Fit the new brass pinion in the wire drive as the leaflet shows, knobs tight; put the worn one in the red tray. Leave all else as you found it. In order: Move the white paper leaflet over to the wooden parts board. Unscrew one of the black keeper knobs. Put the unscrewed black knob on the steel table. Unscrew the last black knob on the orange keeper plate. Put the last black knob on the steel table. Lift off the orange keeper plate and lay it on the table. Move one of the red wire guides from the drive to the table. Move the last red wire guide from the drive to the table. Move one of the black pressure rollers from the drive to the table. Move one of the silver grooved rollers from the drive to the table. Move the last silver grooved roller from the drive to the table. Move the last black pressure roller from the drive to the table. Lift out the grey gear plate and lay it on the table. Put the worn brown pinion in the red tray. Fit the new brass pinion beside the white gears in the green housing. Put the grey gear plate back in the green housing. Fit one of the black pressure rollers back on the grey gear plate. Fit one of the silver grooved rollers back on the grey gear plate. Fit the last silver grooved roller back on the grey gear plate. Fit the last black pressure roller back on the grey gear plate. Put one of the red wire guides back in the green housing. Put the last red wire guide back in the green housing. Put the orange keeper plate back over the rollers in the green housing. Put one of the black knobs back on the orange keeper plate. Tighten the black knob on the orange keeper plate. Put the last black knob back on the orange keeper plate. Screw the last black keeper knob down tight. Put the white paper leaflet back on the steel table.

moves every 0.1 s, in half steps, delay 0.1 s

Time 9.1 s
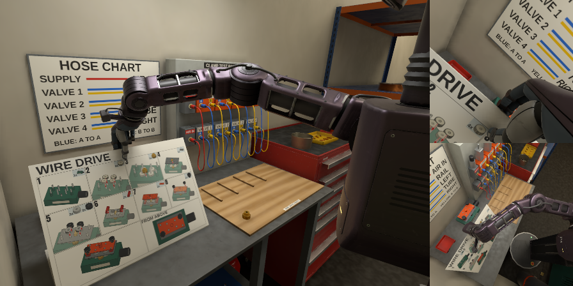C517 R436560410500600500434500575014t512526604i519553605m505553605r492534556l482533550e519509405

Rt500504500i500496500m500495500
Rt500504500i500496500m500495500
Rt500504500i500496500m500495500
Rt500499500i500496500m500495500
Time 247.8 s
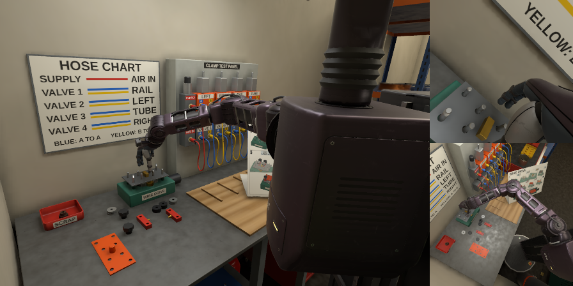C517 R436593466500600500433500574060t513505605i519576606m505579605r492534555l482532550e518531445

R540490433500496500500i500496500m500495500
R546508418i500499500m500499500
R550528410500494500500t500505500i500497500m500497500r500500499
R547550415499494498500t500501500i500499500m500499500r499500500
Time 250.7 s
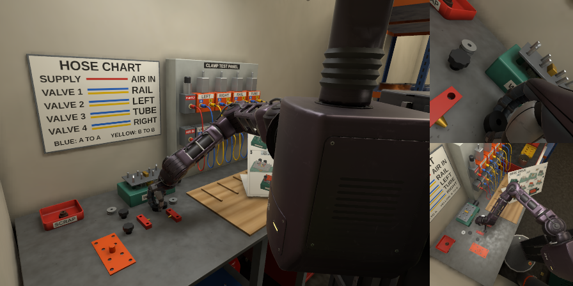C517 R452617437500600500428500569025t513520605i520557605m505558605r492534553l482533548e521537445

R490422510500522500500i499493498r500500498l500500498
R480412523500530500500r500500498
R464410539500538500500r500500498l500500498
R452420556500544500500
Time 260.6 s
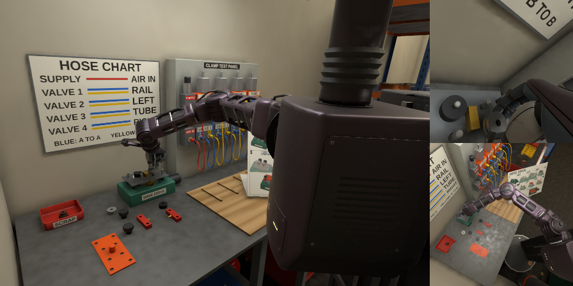C517 R443596468500600500506500600024t512519605i520556606m505556606r492535547l482535543e505528440

R502510499
R502510499
R502510499
R502508496
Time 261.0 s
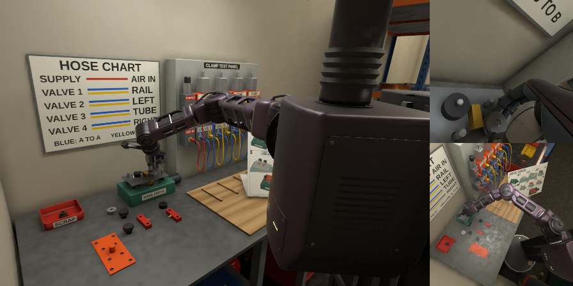C517 R443598468500600500506500600024t512519605i520556606m505556606r492535547l482535543e505529440

R502506496
hold
R502500499
hold
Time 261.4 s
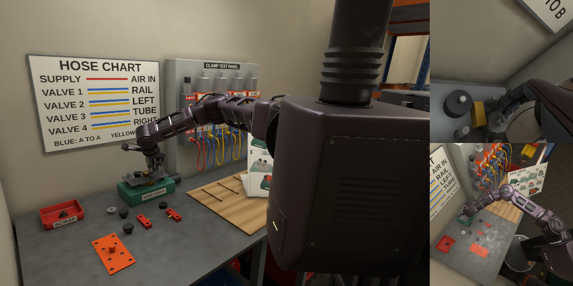C517 R443600468500600500506500600024t512519605i520556606m505556606r492535547l482535543e504529439

hold
Rt501506499i500497499m500497499
R500500497500498500500t500501500i500499500m500499500
Rt500498500i500502500m500502500
R500496497t500496500i500504500m500504500
R502484499t500492500i499511500m500510500r500500501l500500501
R500468497500498500500t500490499i500513499m500513499r500500503l500499503
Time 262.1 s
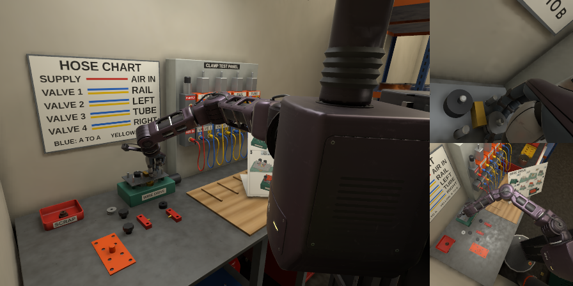C517 R443600468500600500505500600029t512517605i520558606m505558606r492535547l482535543e504529440

R497458492500492500500t500494499i500509499m500509499r500499503l501497504
R490456483500482500500t501498500i500503500r500499506l500499503
R477466465500464500500r500499504l501498503
R463478447500450500500r500500503
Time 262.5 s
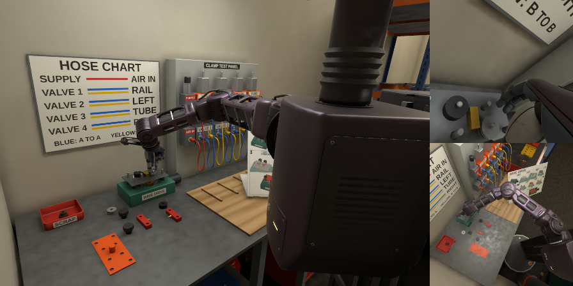C517 R442593467500600500499500600048t512509604i520569605m505569605r492535551l482533546e507527441

R450488433500434500500t500501500r500500502l501499502
R443494423500420500500
R443500423500414500500l500500501
R445504426498412501500r500500501l500500501
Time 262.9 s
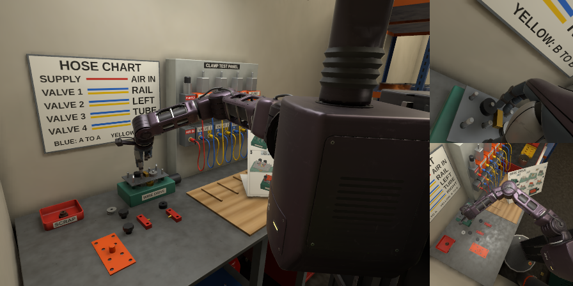C517 R433590455501600500458500591047t513510605i520569606m505569605r492534554l482532549e507526441

R447512429498410501500
R451526434498412501500e480498493
R456546441498412501500e468500487
R461560447498412501500e463512480
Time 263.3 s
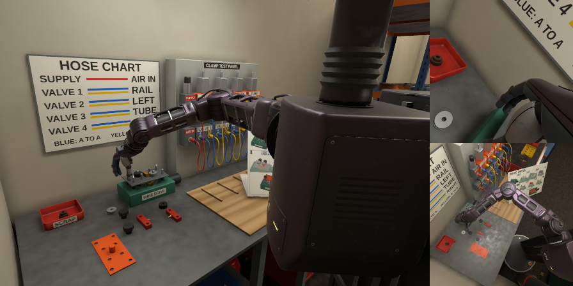C517 R422593441501600500414501551046t513510605i520569606m505569605r492534555l482532549e505527440

R472570459498422501500e464532479
R479570471500434503500e469546478
R487564482500448503500
R493556490500460503500
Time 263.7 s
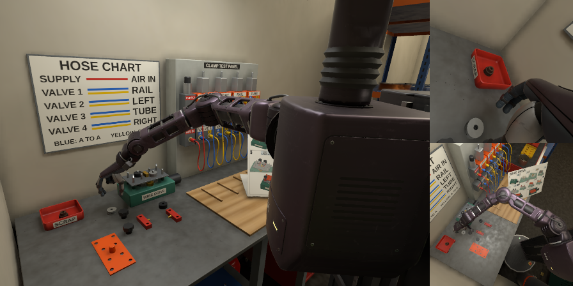C517 R416606433501600500400501499046t513510605i520569606m505569605r492534555l482532549e498532436

R498542494501474502500
R502528496501486502500
R503512498
R503504498
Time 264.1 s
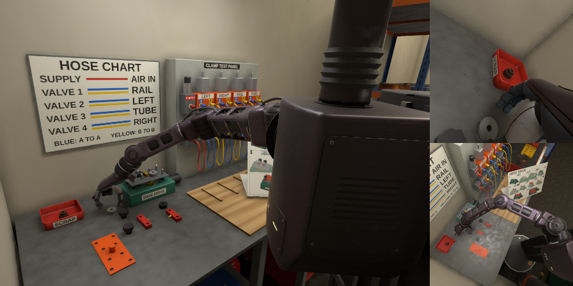C517 R414615431500600500402500479046t513510605i520569606m505569605r492534555l482532549e496541433

hold
hold
R503506498t500505500i500495500m500495501
R504514499
R504518499
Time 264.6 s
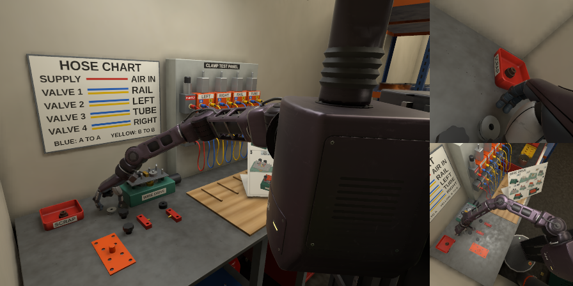C517 R414616431500600500402500479045t513511605i520568606m505569605r492534555l482532549e496542433

R503516498t500504500i500494500m500494500
R500510497t500504500i500494500m500494500
Rt500504500i500494500m500494500
Rt500505500i500493500m500494500
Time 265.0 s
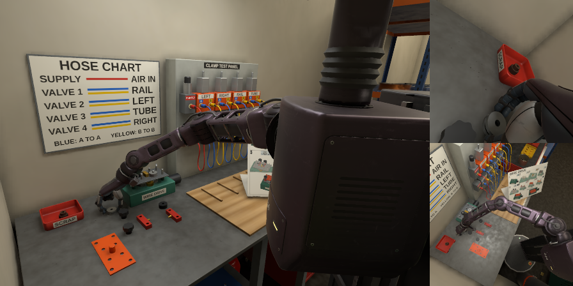C517 R415620432500600500402500479032t513516605i520561606m505561606r492534555l482532549e495544432

Rt500505500i500493500m500494500
Rt500500499i500498500m500494500
R503498498t500504499i500496499m500498499
Rt501509498i499495498m500498498r500500499l500501500
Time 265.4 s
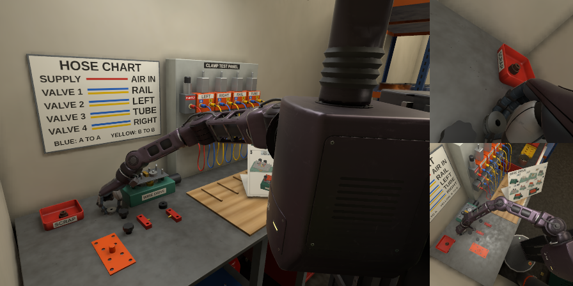C517 R415620432500600500402500479026t513517605i520556606m505556606r492534555l482532549e495544432

R503496498t501515497i499494498m500497498r500500497l500500498
R500484497l501500498
R500470497i499493498l501500498
R502454499500498500500t501512498m500495498r500500498l501501498
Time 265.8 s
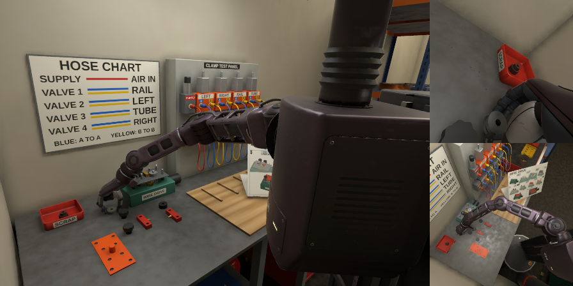C517 R415619432500600500402500479025t512519604i520556606m505556605r492534553l482532548e495543432

R504440499500496500500t501511498r500500498l500500498
R509424508500496500500
R516410518500494500500r500500498l500500498e531452525
R526408535500494500500
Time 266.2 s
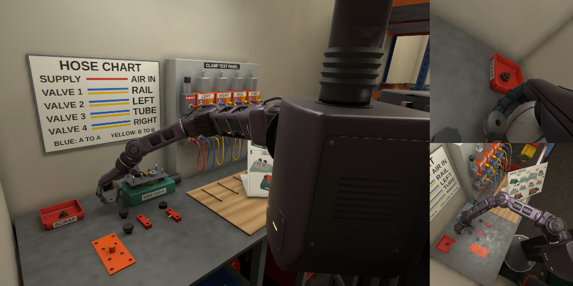C517 R415610432500600500403500478025t512519605i520556606m505555605r492534551l483533546e498538435

R537416550500492500500
R548438564500492500500t502512498r500500498l500501499
R554458572500492500500
R553478575500494500500
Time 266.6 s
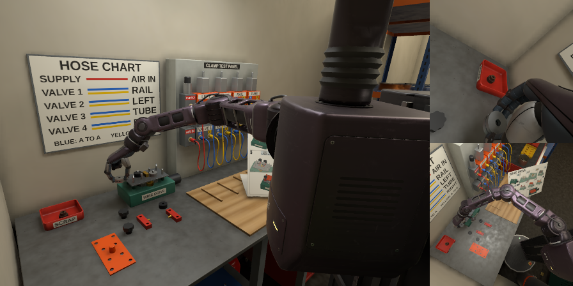C517 R421592442500600500404500472025t512518605i520556606m505555605r492534549l482533544e507531441

R549492569500496500500
R539504556500496500500r499501499l500501499
R531510542
R521516524
